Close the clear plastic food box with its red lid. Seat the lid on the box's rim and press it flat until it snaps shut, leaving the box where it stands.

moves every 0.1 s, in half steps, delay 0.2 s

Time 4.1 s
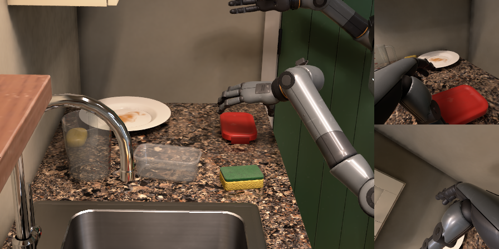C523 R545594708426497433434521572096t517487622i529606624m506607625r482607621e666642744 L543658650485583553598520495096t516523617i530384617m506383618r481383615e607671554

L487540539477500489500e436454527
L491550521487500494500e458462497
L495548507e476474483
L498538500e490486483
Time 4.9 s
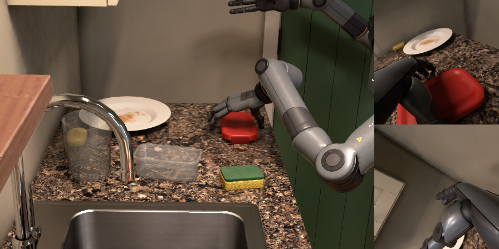C523 R545594708426497433434521572096t517487622i529606624m506607625r482607621e666642744 L538675660495595532599507492096t516523617i530384617m506383618r481383615e586657559

hold
L500500500500500500500
Li500499500r500502501
L500496500t500498501i500502501m500502501r500504502
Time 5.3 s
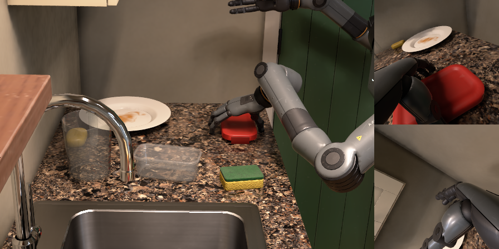C523 R545594708426497433434521572096t517487622i529606624m506607625r482607621e666642744 L538677660496595532599507492096t517523617i530384617m506383618r481383615e585656558

L500488500t500497501i500501500m500501500r500505503e490486497
L500488500t500494502i500503501m500501500e488484497
Lt500494502m500501500e494492499
Lt501500500i500500501m500501502r500503501
L500498500t500497503i499504504m500507505r501508503
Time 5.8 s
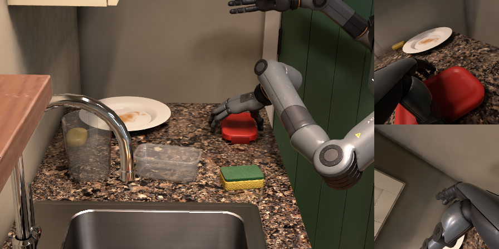C523 R545594708426497433434521572096t517487622i529606624m506607625r482607621e666642744 L538675661496595532599507492096t517520618i530386618m506384619r481388618e584654557

Lt500492504i499509505m500510505r501512502
Lt500489505i499513506m500512504r501510502
Lt500488503i499514503m500511502
Lt500501500i500499500m500497500r500498500
